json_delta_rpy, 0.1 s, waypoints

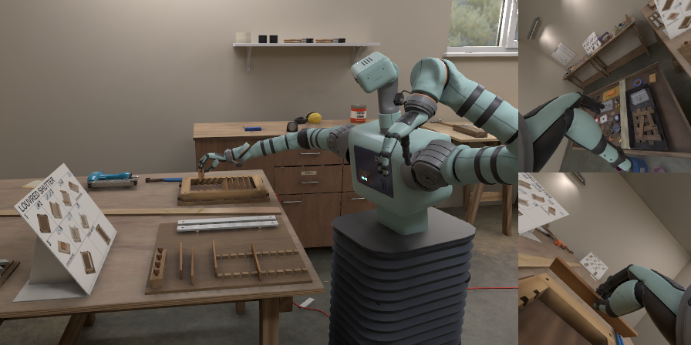R 466 -729 916, 63 -13 -76, 73 -22 65, 1, tips 13 32 104, 20 46 105, 6 46 105. L 342 373 1201, 0 0 -100, -94 -34 0, 81, tips 13 10 103, 18 -89 104, 3 -90 105. Base. Camera 940 1082 1441, -36 -89 -28, -93 38 0

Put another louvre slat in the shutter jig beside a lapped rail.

{"right": {"position": {"x": -3.1, "y": -5.7, "z": -16.2}, "rotation": {"roll": 0.0, "pitch": 0.4, "yaw": 1.5}, "grip": 0.00, "thumb": {"thumb_x": 1.5, "thumb_y": 11.3, "thumb_z": -4.0}, "index": {"index_x": -1.0, "index_y": -6.1, "index_z": -2.3}, "middle": {"middle_x": -1.2, "middle_y": -4.4, "middle_z": -2.1}}, "left": {"position": {"x": 0.5, "y": 0.2, "z": -0.3}}, "base": {"forward": 0.2, "left": 0.0, "turn_left": 0.0}}
